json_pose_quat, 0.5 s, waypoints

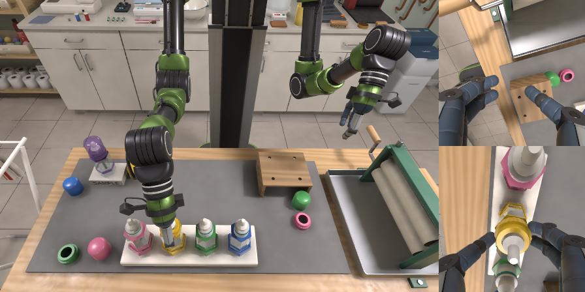R 738 -195 147, 0 0 -100, -97 -23 0, 44, tips 0 -31 145, 12 30 146, -12 32 147. L 473 299 234, 0 0 -100, 93 -36 0, 36, tips 0 27 145, 12 -27 147, -12 -26 147. Base. Camera 988 -83 734, -66 1 -75, 0 100 2
{"right": {"position": [0.738, -0.195, 0.147], "rotation": [0.002, -0.786, 0.619, 0.001], "gripper": 0.044, "thumb": [0.000, -0.031, 0.145], "index": [0.012, 0.030, 0.146], "middle": [-0.012, 0.032, 0.147]}, "left": {"position": [0.473, 0.299, 0.234], "rotation": [0.000, 0.826, 0.564, -0.002], "gripper": 0.036, "thumb": [0.000, 0.027, 0.145], "index": [0.012, -0.027, 0.147], "middle": [-0.012, -0.026, 0.147]}, "base": [0.000, 0.000, 0.000]}

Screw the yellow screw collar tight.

{"right": {"position": [0.738, -0.194, 0.147], "rotation": [0.000, -0.968, 0.251, 0.000], "gripper": 0.054, "thumb": [0.000, -0.036, 0.145], "index": [0.012, 0.034, 0.146], "middle": [-0.012, 0.036, 0.147]}, "left": {"position": [0.473, 0.298, 0.234], "rotation": [0.004, 0.828, 0.560, -0.001], "index": [0.012, -0.027, 0.146]}}
